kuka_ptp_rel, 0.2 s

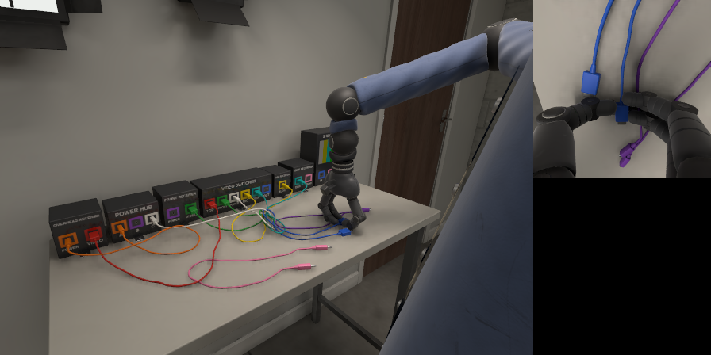R joints 113 58 -126 126 -75 -3 155, 584 -391 2, 1 -10 -100, 100 0 1, 11, tips 0 -19 158, 15 9 158, -15 19 160. Torso joints 660. Base. Camera 82 250 423, 77 -55 -33, -58 -81 0

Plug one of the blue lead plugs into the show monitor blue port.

PTP_REL {A1 0.81, A2 0.28, A3 0.46, A4 0.32, A5 -0.82, A6 0.82, A7 0.06}
GRIP(0.0)
